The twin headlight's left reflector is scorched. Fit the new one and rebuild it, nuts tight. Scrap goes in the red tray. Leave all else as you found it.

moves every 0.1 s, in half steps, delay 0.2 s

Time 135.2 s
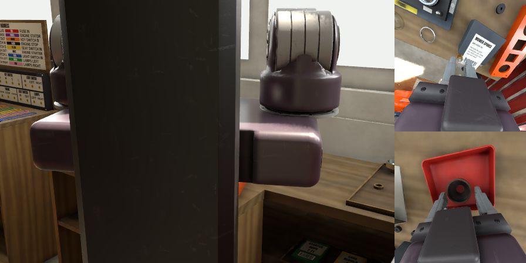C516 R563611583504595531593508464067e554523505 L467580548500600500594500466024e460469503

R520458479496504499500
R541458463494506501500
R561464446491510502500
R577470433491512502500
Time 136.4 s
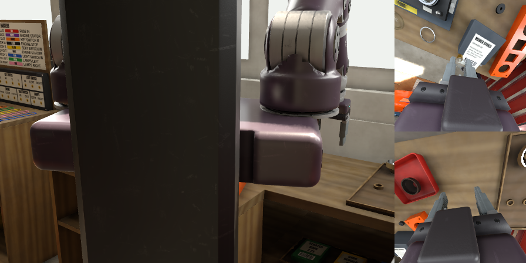C516 R600596553505599516584504445067e576495494 L467580548500600500594500466024e460469503

R582494428491514504500
R582496428491514502500
R582498430489512502500
R582500428489512504500
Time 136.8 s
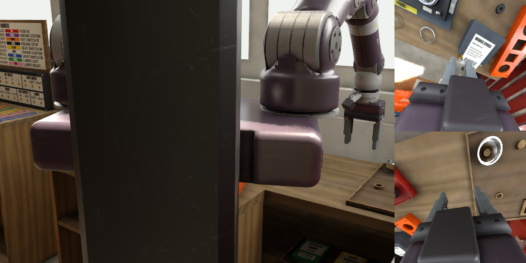C516 R618595538503600509578503437067e587494487 L467580548500600500594500466024e460469503

R573506434491512504500
R561514444493510503500
R539518464494506501500
R518518481496504499500
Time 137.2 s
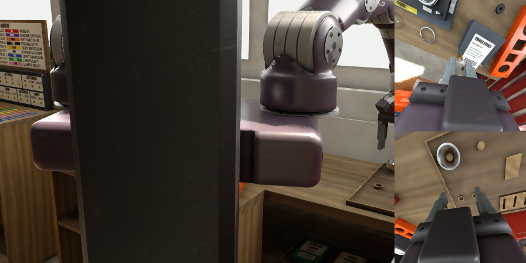C516 R633595526500600503573502431067e595498482 L467580548500600500594500466024e460469503

R503510492
hold
hold
hold
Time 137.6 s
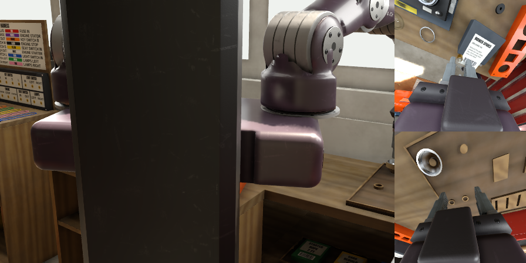C516 R639599521499600500570500429067e599502480 L467580548500600500594500466024e460469503

R498498500
R498498502500500500505
R501494516505498497500
R503490537510496492500
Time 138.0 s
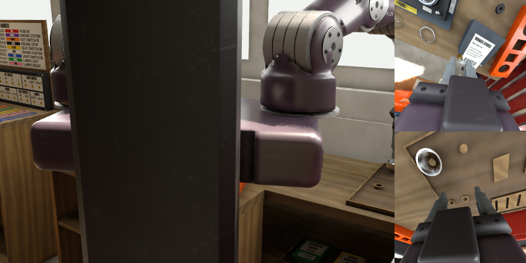C516 R639599521500600500570500429072e599503480 L467580548500600500594500466024e460469503

R508484565515492484500
R511482585520490479500
R510488587522490480500
R509496575519492483500
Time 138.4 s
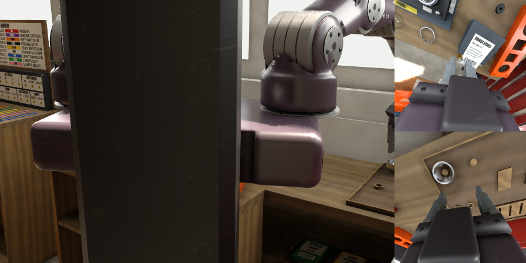C516 R641597535509599510574500433072e596504484 L467580548500600501594500466024e460469503

R506506546512494488500
R505512519507496493500
R501508504505498497500
R498502500
